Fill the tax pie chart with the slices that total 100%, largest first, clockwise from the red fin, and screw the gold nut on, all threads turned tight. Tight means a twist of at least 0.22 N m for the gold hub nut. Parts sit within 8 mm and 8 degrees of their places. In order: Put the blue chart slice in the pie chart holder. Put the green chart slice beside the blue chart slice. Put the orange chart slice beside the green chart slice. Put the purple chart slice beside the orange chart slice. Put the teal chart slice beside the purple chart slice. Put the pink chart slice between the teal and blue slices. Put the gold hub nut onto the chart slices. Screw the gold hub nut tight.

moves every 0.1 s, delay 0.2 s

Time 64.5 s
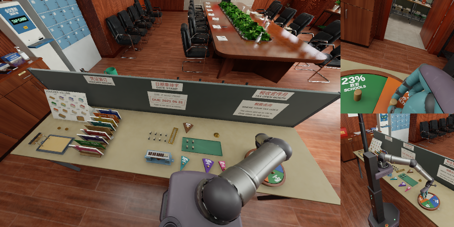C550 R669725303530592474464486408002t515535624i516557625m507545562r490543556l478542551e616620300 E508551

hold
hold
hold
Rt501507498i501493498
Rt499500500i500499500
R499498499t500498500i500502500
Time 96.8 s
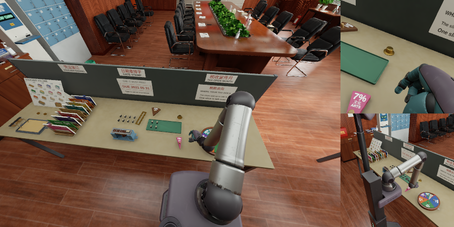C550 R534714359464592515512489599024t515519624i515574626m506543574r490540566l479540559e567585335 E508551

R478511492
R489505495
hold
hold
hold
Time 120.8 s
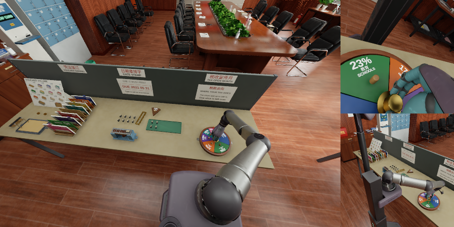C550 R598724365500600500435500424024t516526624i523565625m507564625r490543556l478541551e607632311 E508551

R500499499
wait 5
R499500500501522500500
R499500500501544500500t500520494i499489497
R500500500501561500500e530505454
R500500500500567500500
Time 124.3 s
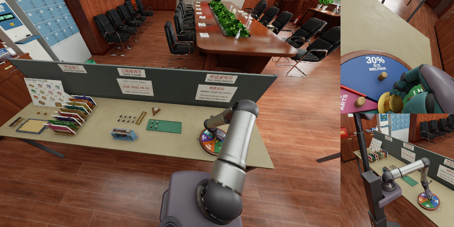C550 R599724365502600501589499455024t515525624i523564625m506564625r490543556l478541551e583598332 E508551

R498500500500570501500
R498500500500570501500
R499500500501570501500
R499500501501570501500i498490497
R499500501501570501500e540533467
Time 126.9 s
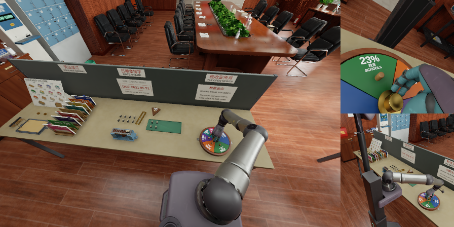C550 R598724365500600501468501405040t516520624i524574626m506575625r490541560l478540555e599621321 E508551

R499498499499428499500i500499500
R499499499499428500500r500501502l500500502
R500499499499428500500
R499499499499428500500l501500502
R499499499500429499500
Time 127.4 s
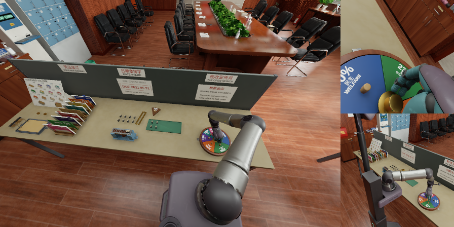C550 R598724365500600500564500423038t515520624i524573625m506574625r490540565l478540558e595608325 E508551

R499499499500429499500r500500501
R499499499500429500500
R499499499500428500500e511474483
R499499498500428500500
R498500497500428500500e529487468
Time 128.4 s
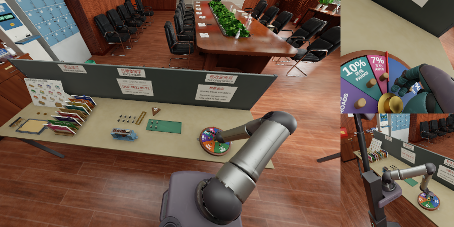C550 R597724366500600499539501592038t515520624i524573625m506574625r490540566l479540559e609592306 E508551

R505499498501429499500e546569421
R509498498502429499500e531574440
R509497499502430500500
R506498500501429501500
R503499501500429502500
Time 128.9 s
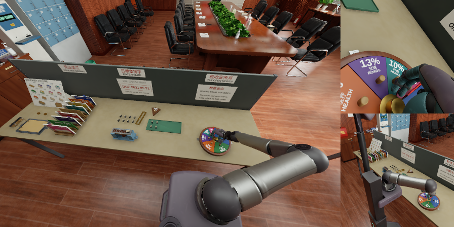C550 R596724365502600499441502581038t515520624i524573625m506574625r490540566l479540559e624614281 E508551

R501500501500429502500
R500500501499429502500
R500500500499429501500
R500500501499430501500e461514561
R499501501499437501500
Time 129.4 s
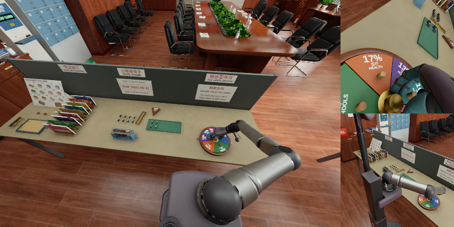C550 R598724365501600500400501493038t515520624i524573625m506574625r490540566l479540559e616626299 E508551

R499501502499447500500
R499501501500465500500
hold
hold
hold
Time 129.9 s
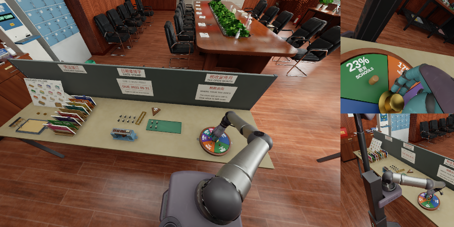C550 R598725365500600500433500425038t515520624i524573625m506574625r490540566l479540559e606628313 E508551

hold
Rt500504500i500495500m500496500
hold
Rt499504500i500495500m500496500
Rt499504500i500495500m500496500
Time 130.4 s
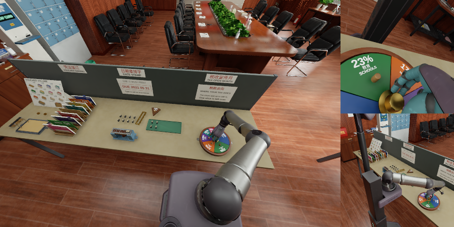C550 R598725365500600500435500424032t516523624i524569625m506571625r490540566l479540559e605628314 E508551

Rt500504500i500499500m500496500
Rt500504500m500496500
Rt501505499i499495499m500498499r500500499
Rt501512497i499491498m500495498r500500497l500500498
R499499499500502500500t501513496i499490497m500494497
R499499499500519500500i499491498m500494498r500500497l501500497
R499499499500541500500t501514497i498490498m500493498r500500497
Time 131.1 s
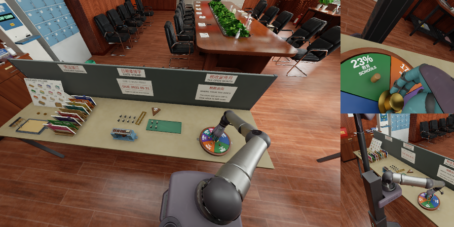C550 R598725365500600500435500424025t515527624i524567626m506568625r490540564l479540558e605628314 E508551

R500499499500558500500t501514496r500500497l501501498e531502456
R500500499500566500500t502515496r500500497l500500498
R500500500501569500500t503516496i498490497m500493498r500500497l500500498
R500500500501570500500t503518495i498489497m500492497l500500498
R500500500501570500500t503519494m500491497r500501498l500501498
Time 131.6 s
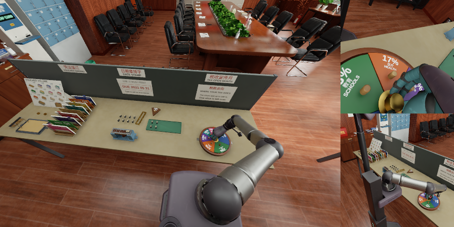C550 R598725365501600500401501487024t514527624i524566626m506567625r490540560l479540554e616628298 E508551

R500500500501570500500m500492497r500501498l500501498
R499500500501570500500
R499500500501570500500t502520494r499501499l500501499
R498500500501569500500
R498500500501569500500
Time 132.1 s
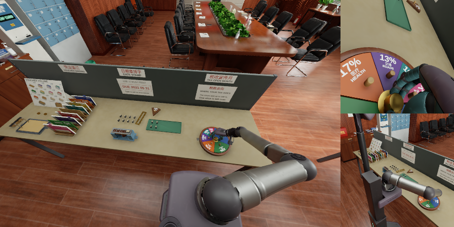C550 R598725366501600499435501576024t515526624i524565626m506565624r490541557l478541552e624616281 E508551

R498500500501569500500r500502499l500500499
R500499501501570499500e444448585
R502499500500570498500t507521494i499493498
R502499500500570497500e439480571
R502499499499570497500
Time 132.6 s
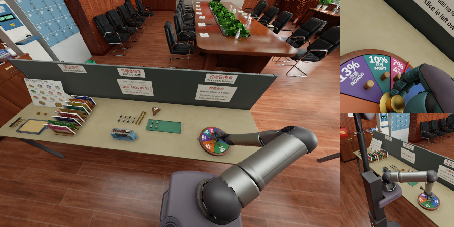C550 R597725366498600500527500596024t512526624i524563625m506566624r490543556l478542551e610593306 E508551

R501499500499569498500e448499550
R501499500499569499500e459506538
R500499500500569499500
R499499500499570499500e484521519
R499499500499570500500
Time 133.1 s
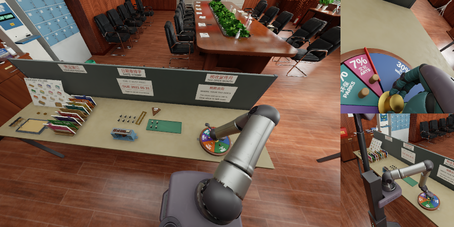C550 R599725365500600501595500531024t515525624i524564625m506565624r490543556l478542551e592592324 E508551

R499499501499570501500
R499499501500569501500
R499500501500569501500
R499500501500569500500
R499500501500570501500
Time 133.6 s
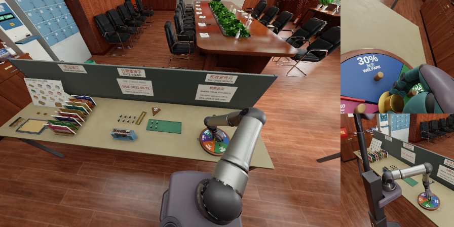C550 R599725365501600500579500438024t515526624i524564625m506565624r490543556l478542551e591604328 E508551

R499499501501570501500
R500499501501570501500
R500499501501570501500t505521494i498491497
R500500501501570501500
R500500501501569500500
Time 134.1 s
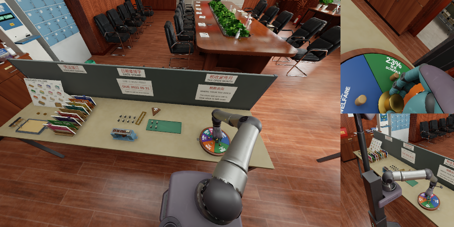C550 R598725364501600500492500400024t515526624i525564626m506566624r490543556l478542551e595618325 E508551

R500500501501562500500e530517470
R500499501501553500500
R501499501501536501500e523511473
hold
hold
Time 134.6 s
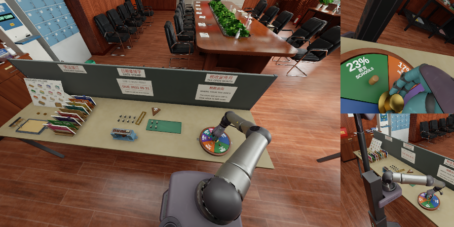C550 R598725365501600499422500438024t515526624i524564625m506566624r490543556l478542551e606624314 E508551

hold
hold
hold
hold
R500499500500498500500t502516496i498491498m500494498
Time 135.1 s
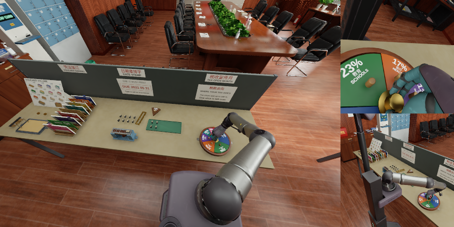C550 R598725365500600500418500443024t516527624i525566626m506567625r490543556l478542551e607625312 E508551

R499499500500495500500t501506498i499496499m500497499
R499498500500489500500t500499500i500501500m500501500
R499497500501480499500t500497500i500502500m500503500
R500496499501463499500t499495500i500504500m500504500
R499496499500447499500t499494500i499506499m500506500r500498503l500499501
R499497499499435500500t499496500i499506499m500503500r500498506l501498505
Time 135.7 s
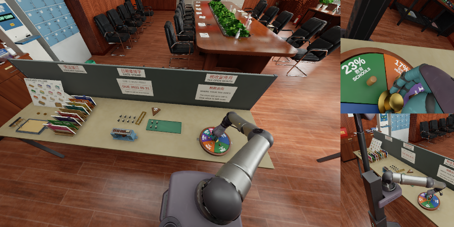C550 R598725365500600500427500431029t517525624i525569626m506569625r490543556l478542551e605624315 E508551

R499497500499430500500i499503500r500500505l500499504
R499498500499429500500r500500503l501499506
R500498499499428499500t499500500i500499500r500500502
R500498499500428499500r500500502l501499504
R499498499500428499500i500499500r500500502l500500502
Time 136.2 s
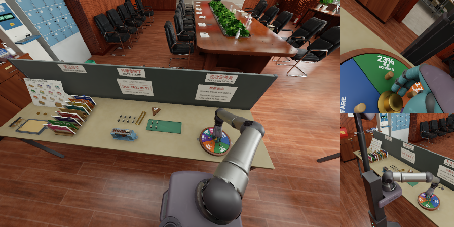C550 R598724365500600500510500400038t516520624i524574626m506573625r490541562l479539557e596617324 E508551

R499499499499428500500r500500502
R499499499499428500500
R499499499499429500500r500499501
R499499499500429500500r500499501
R499499499500429500500
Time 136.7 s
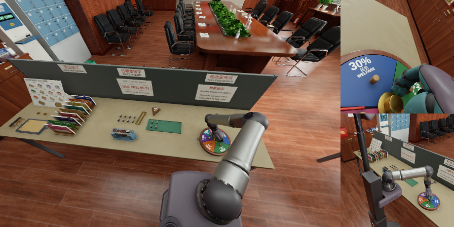C550 R599724365500600500590500457038t515520624i524573625m506573625r490541565l478539559e594602324 E508551

R499499499500428500500e510475484
R499499498500428500500
R498500498500429500500e528488469
R498500498500429500500
R498500498500429500500
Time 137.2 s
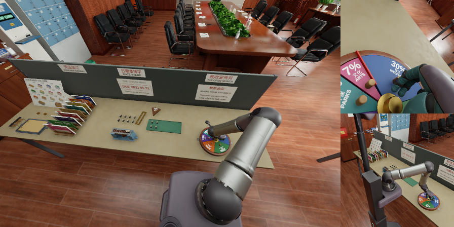C550 R599724366501600500584500555038t515520624i524573625m506573625r490540566l479539560e599591318 E508551

R500499498501428501500
R500499498501428501500
R503499497501428500500
R506499498501429499500e545570420
R509498499501430499500
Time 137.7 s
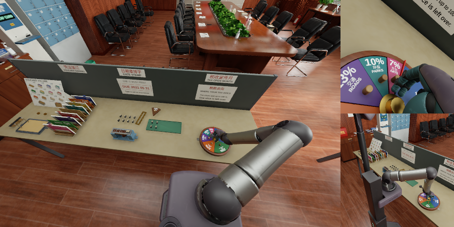C550 R596724366499600499497501600038t515520624i524573625m506573625r490540566l479539560e618598294 E508551

R509498500501430500500
R506498500501429501500
R503499500501429502500
R501500500500429502500
R500500500499429502500
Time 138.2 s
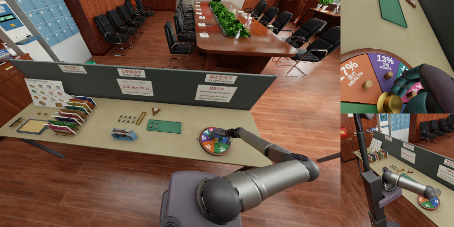C550 R598725365502600500413502550038t515520624i524573625m506573625r490540566l479539560e623624284 E508551

R499500500499428501500
R499500501499430501500
R498500501499438500500
R499500501499449500500e470504539
R499500501499467500500
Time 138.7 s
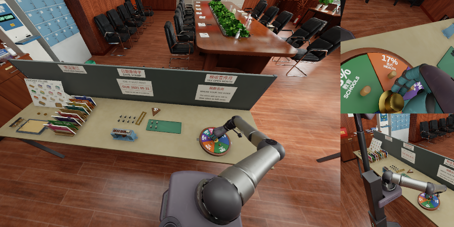C550 R598726365500600501412501453038t515520624i524573625m506573625r490540566l479539560e610629308 E508551

R499500500500483500500
R500500500500494500500
hold
hold
R499499499
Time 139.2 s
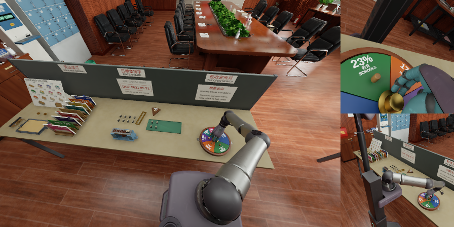C550 R598725365500600500435500424038t515520624i524573625m506573625r490540566l479539560e605629314 E508551

hold
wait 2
Rt500505500i500495500m500496500
hold
Ri500495500m500496500
Rt500504500i500494500m500496500
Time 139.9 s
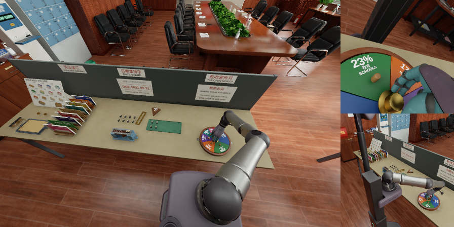C550 R598725365500600500435500424033t515523624i524570626m506571625r490540566l479539560e605629314 E508551

Ri500499500m500496500
Rt500499500m500495500
Rt501506499i499495499m500498499
Rt501513497i499490498m500495498r500500497l501500497
Rt502519495i499488497m500492497
Rt501513497i499491498m500495498r500500497
R500500499500511500500r500500497l501500498
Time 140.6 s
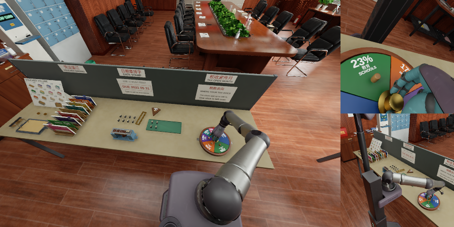C550 R598725365500600500435500424025t515527624i524567626m506567625r490540563l479539557e605629314 E508551

R500500499500532500500l500500498
R500500499500552500500r500500497l500500498
R500500499501564500500t503513497m499494498r500500497l500500498e535498451
R500500500501569500500t503515495i498490497m499493497l500501498
R500500500501570500500t503518495i498489497m500492497r500501498l500501498e535494436
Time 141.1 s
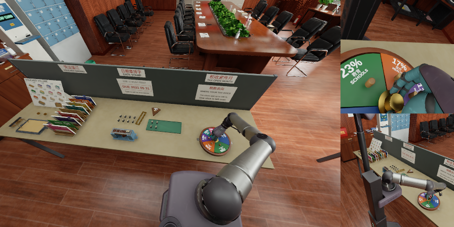C550 R598725365501600500408500460025t514527624i524567626m506567625r490540559l479539554e612629305 E508551

R499500500501570500500m500492497l500501498
R499500500501570500500t503518495r499501499
R499500500501571500500r499501499l500501499
R499500500501571500500
R498500500501570500500
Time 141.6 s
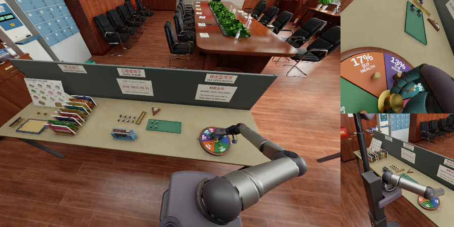C550 R598725366501600499416501554024t516527624i524566626m506566624r490541557l478541552e624622283 E508551

R497500500501570501500t501519494m500494498r500501499
R497500500501570501500e464431568
R499500500501570500500
R501499499501570498500t506521495i499493498m500496499r500501499
R502499499500570497500e438474576
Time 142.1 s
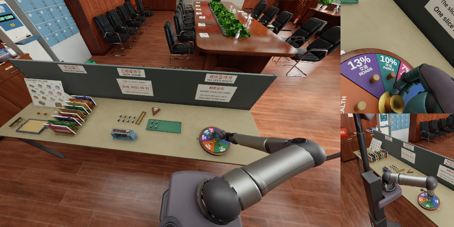C550 R597725366498600500499500600024t511525624i523563625m506565624r490542556l478541551e616598297 E508551

R501499499500570497500t508521494m500495498
R501499499499570498500e445496554
R500499500499570498500e454503543
R500499500499570499500
R499499500500570499500e479518522
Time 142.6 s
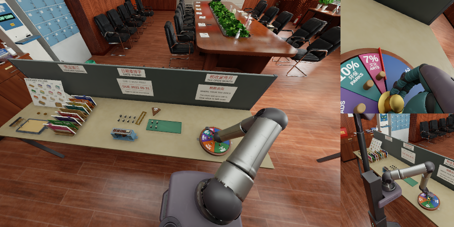C550 R599725365499600501583500556025t514525624i524564625m506565624r490543556l478541551e595591321 E508551

R499499500500570500500
R499499500500570500500
R499500500499570500500
R499500501499570501500t507521494
R499500501500570501500
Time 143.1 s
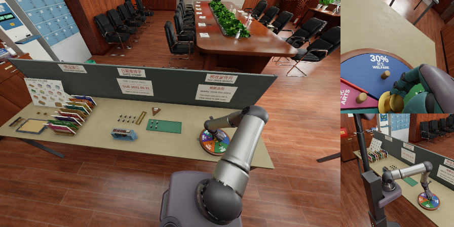C550 R599725365501600501592499462025t513525624i524565625m506565624r490543556l478541551e590600328 E508551

R499499501500570501500
R500499501500570501500
R500500501501570501500i499490497
R501500500501570500500
R501500500501570500500
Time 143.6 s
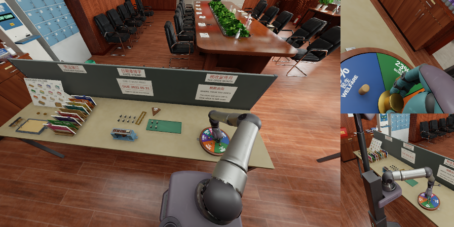C550 R598725365501600500519500402024t515527624i524566626m506566624r490543556l478541551e593615327 E508551

R501500500501570501500
R501500500501565501500e530518471
R501500500501557501500e531514468
R501499500500543500500e526512470
R501499500500526500500
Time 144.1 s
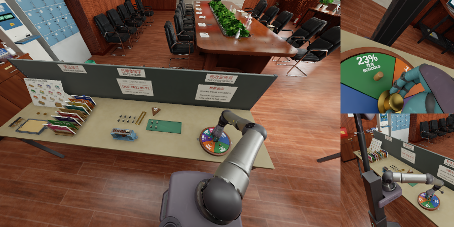C550 R598726365501600500433500426024t516527624i525566626m506566624r490543556l478541551e603623317 E508551

hold
R500500500501504500500
hold
Rt503519495i498489497
Rt502514496i498491497m500495498
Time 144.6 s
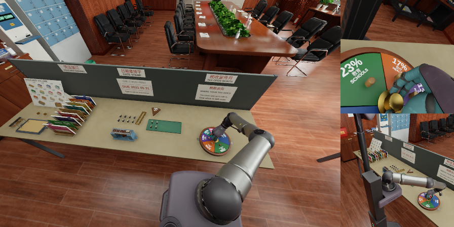C550 R598726365500600499418500443024t517527624i525567626m506566624r490543556l478541551e607625312 E508551

R500499499501498500500t501505499i499497499m500498499
R500498499500495500500t500499500i500501500m500501500
R500497499500489500500t500497500i500503500m500503500
R500497499500480500500t500495500i500504500m500505500
R500497499500464500500t500494500i500506500m500506500r500498504l500499502
R499497500500448500500t499497501i500503500r500499504l501498505
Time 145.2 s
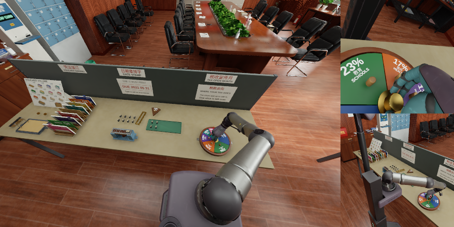C550 R598725365500600500422500437029t516525624i524569626m506569625r490543556l478541551e606625314 E508551

R499497500500436499500m500501501r500498507l500499504
R498497500500431499500t499500500
R499497499500430499500i499500500r500500504l500500502
R499498499499430500500r500500502
R500498499499430499500r500500502
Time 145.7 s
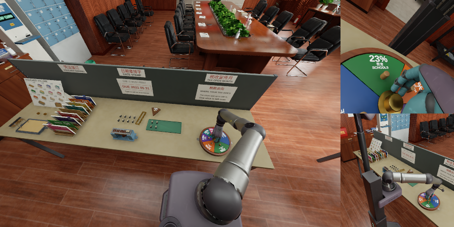C550 R598724365500600501488501401038t515521625i524573626m506573625r490540563l478540556e598619323 E508551

R499499500499430499500l500500502
R499499499499430499500r500500502
R499499499499430500500r500500501
R499499499499430500500l501500501
R500499499500430500500
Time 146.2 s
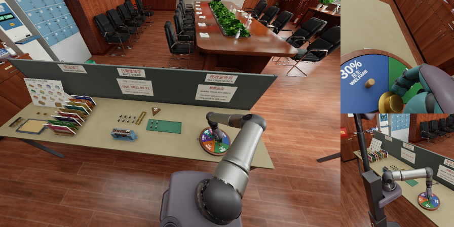C550 R598724365501600500577500436038t515521624i523574626m506573626r490540566l478540559e594606325 E508551

R499499499500430500500l501499501
R499499499500430500500e508474486
R498499498500430500500
R499499498500431500500e524484472
R498499498500431500500
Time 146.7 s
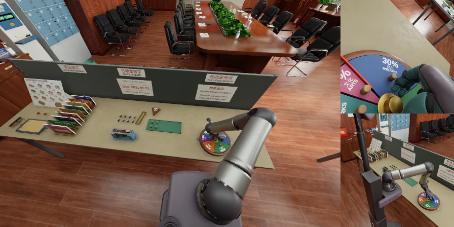C550 R599724366501600500595499531038t515521624i523574626m506573626r490540566l479539560e596593321 E508551

R499500498500430501500e543501452
R499500498500430501500
R500499499501430501500
R501499498501430500500
R504499499501430500500e549561418
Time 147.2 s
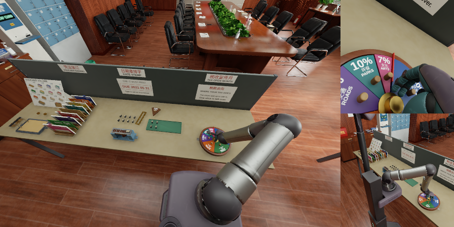C550 R597724366500600499526501597038t515521624i523574626m506573626r490540566l479539560e612593303 E508551

R507499498501431499500
R509498500502431500500
R507498500502431501500
R505499500501431501500
R502500500500431501500
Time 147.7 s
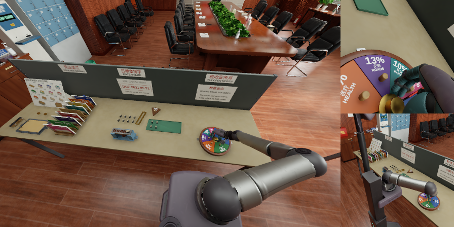C550 R597725366502600499433502574038t515520624i523574626m506573626r490540566l479539560e624618281 E508551

R500500500500431501500
R499500500499430501500
R499500500499432501500
R499500501499439501500
R499501501499449501500
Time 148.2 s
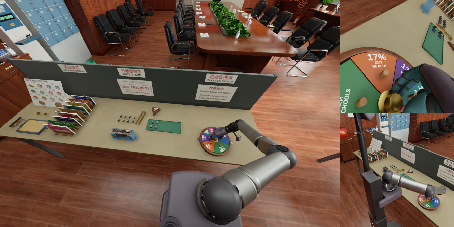C550 R598725365501600501401501484038t515520624i523574626m506573626r490540566l479539560e615628300 E508551

R499500501499467500500
hold
hold
hold
hold
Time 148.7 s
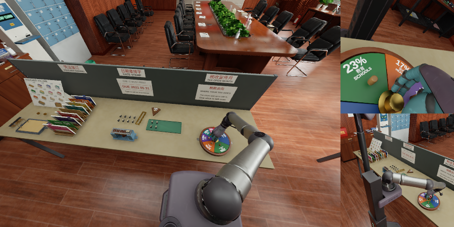C550 R598725365500600500425500434038t515520624i523574626m506573626r490540566l479539560e607628312 E508551

R499500500500500500500t500505500i500494500m500494500
Re499504500
Ri500494500m500494500
R500499499t500504500i500494500m500494500
Rt500504500i500499500m500499500
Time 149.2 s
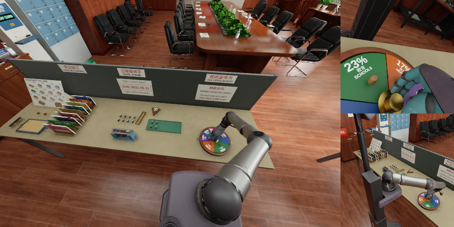C550 R598726365500600500425500434028t515525624i524568626m506568626r490540566l479539560e607629312 E508551

Rt500505499i500496499m500496499
Rt501518495i499489497m499490496r500500498l500500498
Rt503528489i498483494m499484493r500500497
R500500499500504500500t503526491r500500497l501500497
R500499499501522500500t503522493i498487496m500488495r500500497
R500499499501544500500r500500497l501501497
R500499499501560500500t503526491i497486496m500487495r500500497e534498449
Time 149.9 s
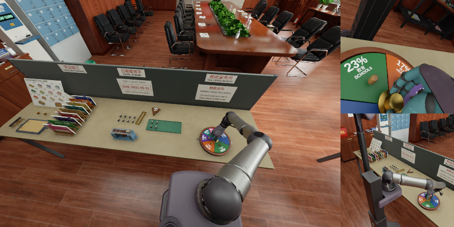C550 R598726365500600500424500435023t515528624i525566625m506565625r490540563l479539557e608629310 E508551

R500499499500568500500t504529489i497484495m500485494r500500497l500500498
R500499500500571500500t504532487i497482494m500483493r500500497l500500498
R499499500500572500500l500500498
R499500500501572500500m499483492r500501498l500501498
R499500499501572500500t505532487
